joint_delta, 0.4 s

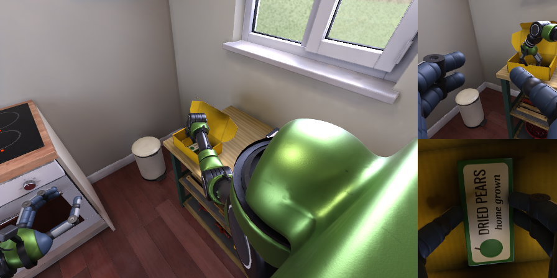R joints 38 39 59 10 -60 146, 619 -650 31, -7 -20 -98, -98 17 4, 46, tips 0 -32 145, 12 28 146, -12 33 147. L joints -5 15 116 87 -100 27, 542 -47 336, 47 -88 2, -85 -46 -26, 45, tips 0 32 146, 12 -30 147, -12 -30 147. Torso joints 529. Base. Head -52 42. Camera 86 -68 782, 46 -58 -67, -79 -62 0

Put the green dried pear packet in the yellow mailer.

R500501494502505499485t500509498i500494499m500490498 L499501499499500500501t500500500i500500500m500500500 B500500500
